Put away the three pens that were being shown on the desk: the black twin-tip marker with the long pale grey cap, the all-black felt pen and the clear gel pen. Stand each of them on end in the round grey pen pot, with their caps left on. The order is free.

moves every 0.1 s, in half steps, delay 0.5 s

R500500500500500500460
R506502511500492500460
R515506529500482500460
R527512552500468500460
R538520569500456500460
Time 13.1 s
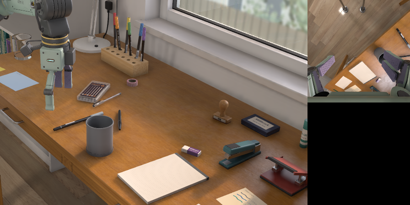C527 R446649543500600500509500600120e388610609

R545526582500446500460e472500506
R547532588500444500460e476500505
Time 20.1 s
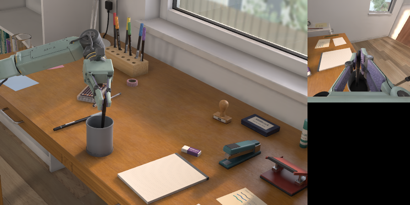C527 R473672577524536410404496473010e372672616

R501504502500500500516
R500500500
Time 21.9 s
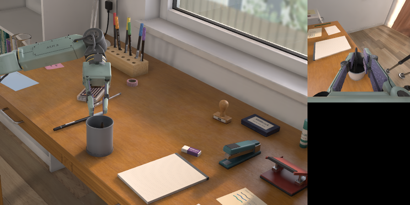C527 R466674587507556418401497490025e377659619

R488536620548538484500e494442492
R497538615545538481500e488478497
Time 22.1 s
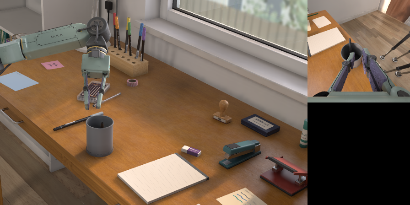C527 R461675596496569428400498503021e378650619

R505540609543538477500e478496501
R510544603542538476500e472504503
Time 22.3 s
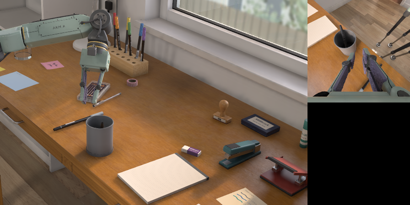C527 R458678607488582443402498518021e379637619

R512546579531528479500e475520507
R510548556522520483500e479534509
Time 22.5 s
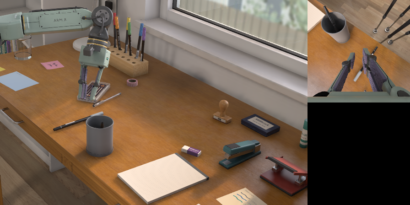C527 R456682623486593465406499535021e378631618

R506536528e486530505
R503524510
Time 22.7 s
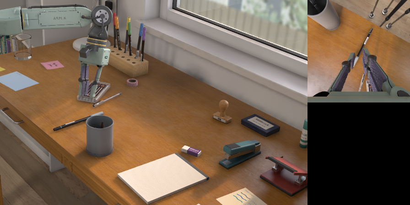C527 R456686632488597478411500545021e377630618

R501512502502500499500
hold
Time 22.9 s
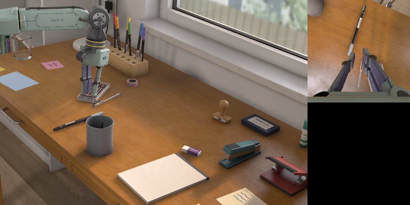C527 R457691645496600495418500558021e374632618

hold
hold
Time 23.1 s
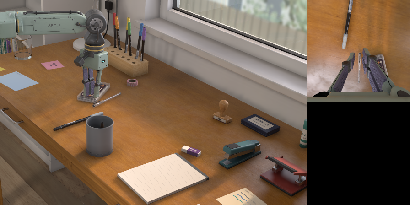C527 R458695648499600499421500561021e373635619

R500520500
R500538500
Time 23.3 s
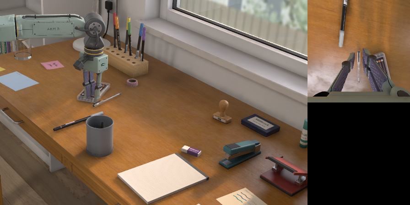C527 R458697648500600500421500561021e373636619

R500540500
R499528498
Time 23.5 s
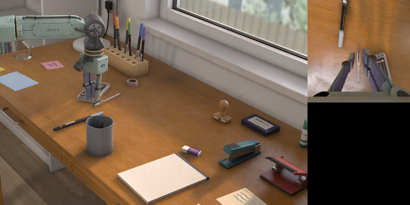C527 R458697648500600500421500561021e372636619

R499516498
R500508500
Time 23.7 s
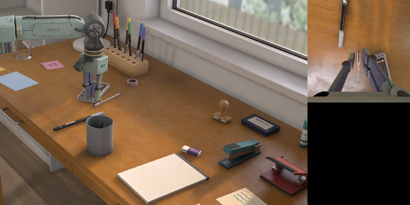C527 R458698648500600500421500561021e372637619

hold
R500502500500500500494
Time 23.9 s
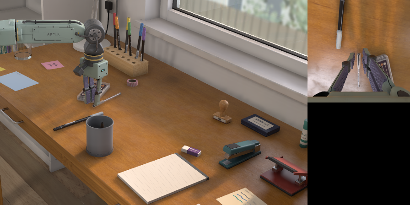C527 R458703648500600500421500561021e372640620

hold
R501504502
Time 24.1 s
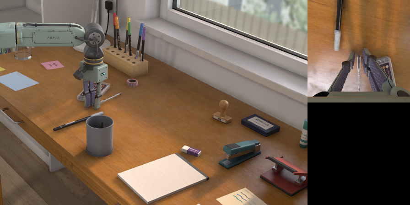C527 R458705648500600500421500561021e372641620

hold
hold
R500502500500500500493
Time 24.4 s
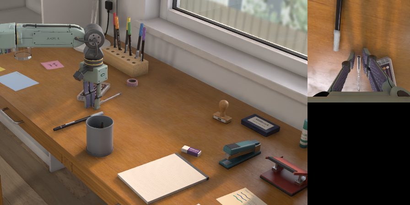C527 R458705648500600500421500561021e372641620

R500502500500500500493
R500502500500500500488
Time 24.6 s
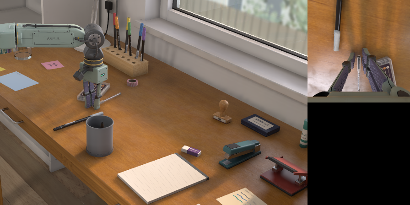C527 R458705648500600500421500561015e372641620

hold
hold
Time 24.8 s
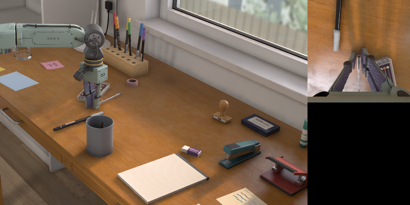C527 R458705648500600500421500561015e372641620

hold
hold
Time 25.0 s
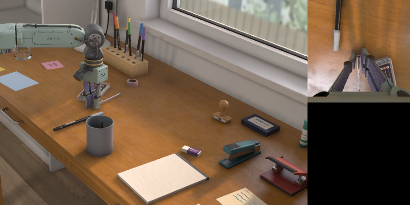C527 R458705648500600500421500561011e372641620

hold
R500482497500498500500e499482498
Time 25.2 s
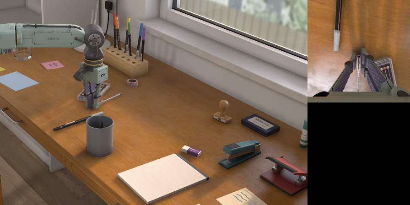C527 R458705648500600500421500561010e372641620

R500462490498494501500
R497438472492482506500
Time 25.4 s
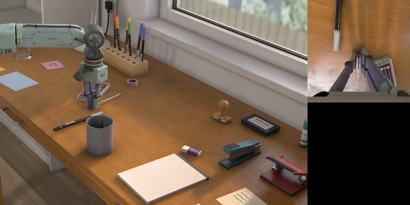C527 R458705648500600500421500561010e372641620

R494426449483468511500
R491424429472466516500e521468494
R490428414460468520500e525478493
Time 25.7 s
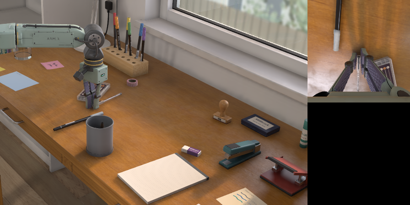C527 R458705648500600500421500561010e372640620

R494430406455468519500e524486495
R499432406453470518500e518478494
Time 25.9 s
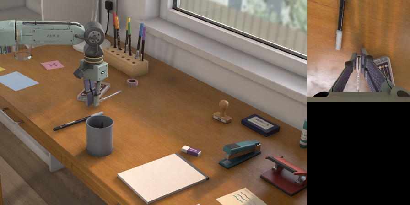C527 R457700646499600499418500558010e372636619

R505430401452472514500e511476494
R510432404453472511500e502496499
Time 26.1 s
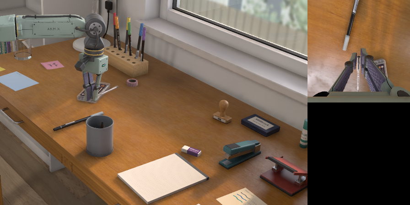C527 R457691640496600491412500547010e374633619

R517430404453470508500e497508502
R523430407454470505500e492524506
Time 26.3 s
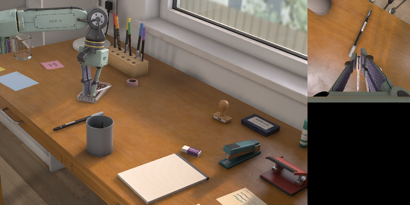C527 R456684630491596475407500536010e376631618

R525432408452472504500
R529432410453472501500
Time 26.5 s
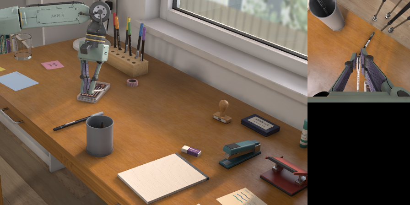C527 R456676620489590458403500525010e377628617

R535432408450470498500e480564510
R539438413451470495500
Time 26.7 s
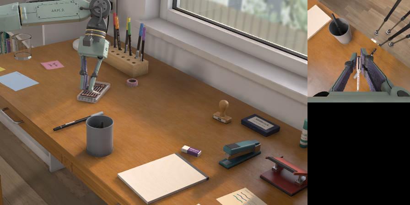C527 R458667607493579439401500512010e377629618

R536450425455474494500
R528464441465478494500
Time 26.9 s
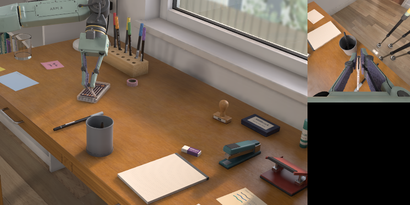C527 R461659597499568426400500501010e376632618

R518488464479486496500
R508506484490494497500e521612491
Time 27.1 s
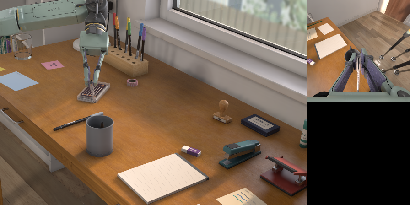C527 R465652587508554416400500491010e374637619

R502508493e526604491
hold
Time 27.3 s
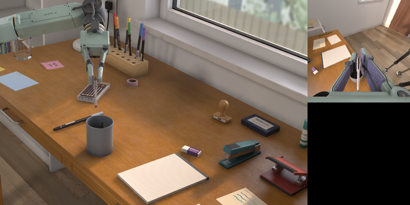C527 R469646578517539410402500481010e372644620

hold
R500500500
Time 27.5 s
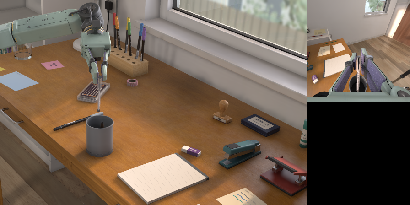C527 R471644574522533408403500476010e370648620

hold
hold
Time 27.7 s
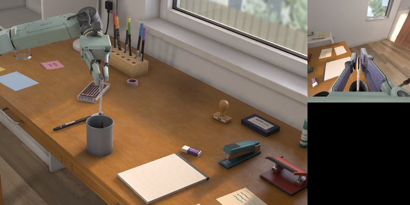C527 R471645573524530408403500475010e373661619

R496514488503500500500e502522496
R494530479505500504500e500538493
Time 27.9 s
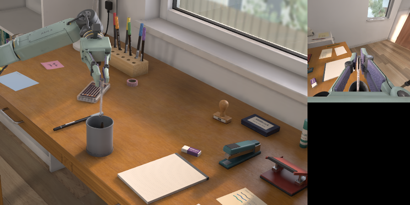C527 R471645573524530408403500475010e373661619

R495550486508498504500
R492568499511500504500
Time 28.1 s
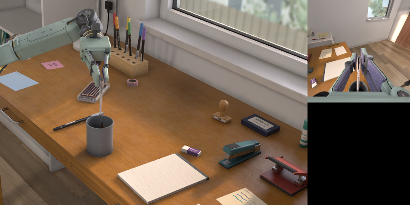C527 R471646573524530408403500475010e373661619

R491580512508500504500
R493586518505500504500
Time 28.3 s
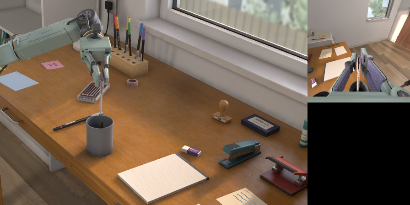C527 R471646573524531408403500475010e374662618

R495570516e485524494
R497548512503500500500
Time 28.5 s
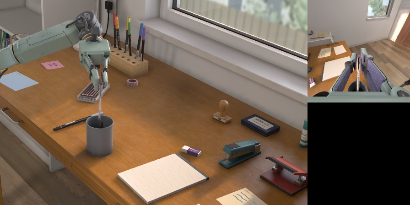C527 R471650570524533409403499475010e373666618

R497528510
R499518506
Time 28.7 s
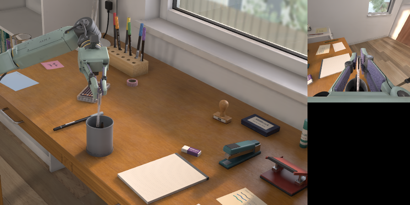C527 R470658571523537410403499474010e371670617

hold
R500502500500500500516
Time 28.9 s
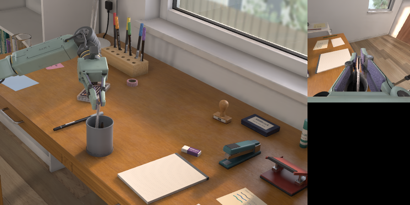C527 R469669573523538410403498474010e370673616

hold
hold
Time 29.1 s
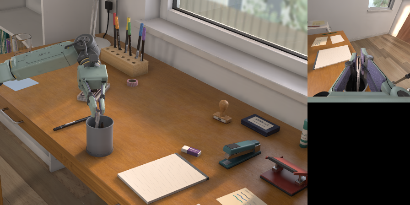C527 R469672574523538411403498474010e369674616

hold
hold
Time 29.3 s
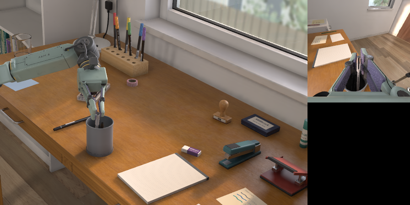C527 R469673575523539411403498474010e369675616

hold
hold
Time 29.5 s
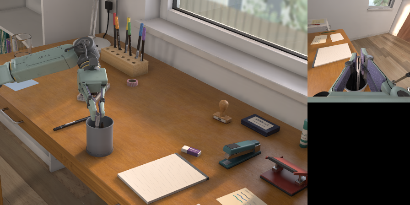C527 R469673575523539411403498474016e369675616

hold
R486488505506506501500
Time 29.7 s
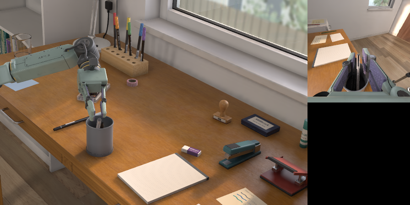C527 R469673575523539411403498474026e369675616

R471478512512512503500
R453486521524522505500
R436502528532532503504
R427510540537538502500e497442512
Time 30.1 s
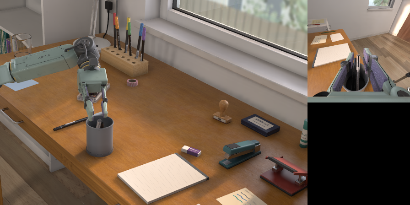C527 R469673575523539411403498474026e369675616

R429512549538540501500e490424513
R434510558542540499500e478396511
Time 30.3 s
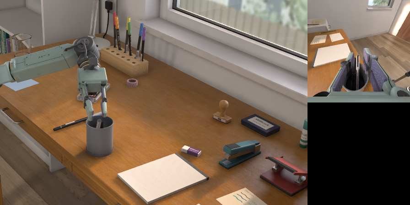C527 R467672575520541411403499477026e369672617

R440506563542540496500e474380505
R448504560541540491500e472382496
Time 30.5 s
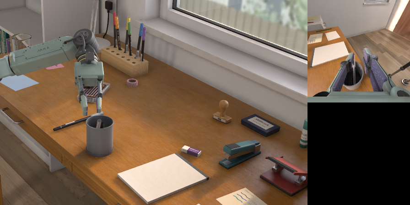C527 R459671579508553416401499490026e368666618

R454508558539540488500e468382487
R460520550538540487500e465408484
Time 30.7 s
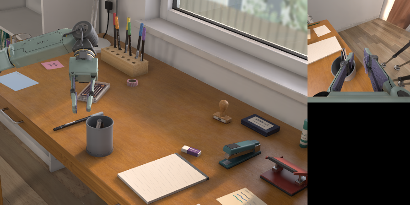C527 R451672584497565424400499504030e367659619

R469528546537538482500e464430482
R484540542534538479500e465462487
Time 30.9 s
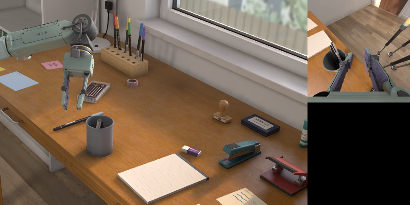C527 R446673589489574433401499515030e364646620

R496548541533540477500e471494495
R513554540533540475500e473518501
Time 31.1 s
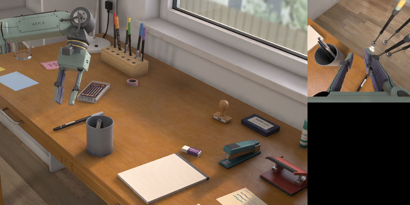C527 R439674597482585451406500533030e361633619

R525554539529536473500e478522501
R524550525521528479500e485530504
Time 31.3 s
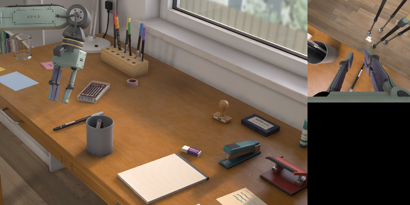C527 R435677602482592466412500547030e356625617

R517546512514518485500e489540506
R511536504507510492500e495540506
